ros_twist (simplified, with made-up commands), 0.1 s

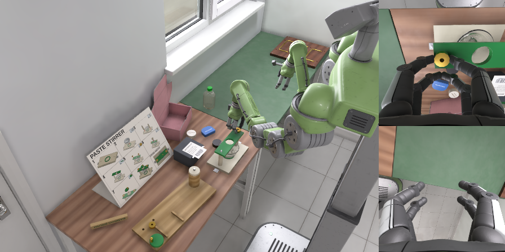R 386 -501 269, 24 -24 -94, 27 -91 30, 66, tips 19 -41 147, 18 41 147, -18 41 147, -18 -41 146. L 480 -170 128, 0 0 -100, 4 100 0, 22, tips 19 19 146, 18 -19 146, -18 -5 142, -18 5 142. Base. Camera -28 1017 1275, 41 -62 -67, -83 -56 0

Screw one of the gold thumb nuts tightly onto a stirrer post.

right_twist: {linear: {x: 0.000, y: 0.000, z: 0.000}, angular: {x: 0.00, y: 0.00, z: 0.00}}
right_gripper: {position: 0.066}
right_thumb: {thumb_x: 0.000, thumb_y: 0.000, thumb_z: 0.000}
right_index: {index_x: 0.000, index_y: 0.000, index_z: 0.000}
right_middle: {middle_x: 0.000, middle_y: 0.000, middle_z: 0.000}
right_ring: {ring_x: 0.000, ring_y: 0.000, ring_z: 0.000}
left_twist: {linear: {x: -0.019, y: -0.034, z: 0.001}, angular: {x: 0.00, y: 0.01, z: -2.24}}
left_gripper: {position: 0.007}
left_thumb: {thumb_x: -0.004, thumb_y: 0.018, thumb_z: 0.008}
left_index: {index_x: 0.000, index_y: -0.018, index_z: 0.010}
left_middle: {middle_x: 0.000, middle_y: -0.021, middle_z: 0.011}
left_ring: {ring_x: 0.000, ring_y: 0.021, ring_z: 0.011}
cmd_vel: {linear: {x: 0.000, y: 0.000}, angular: {z: 0.00}}
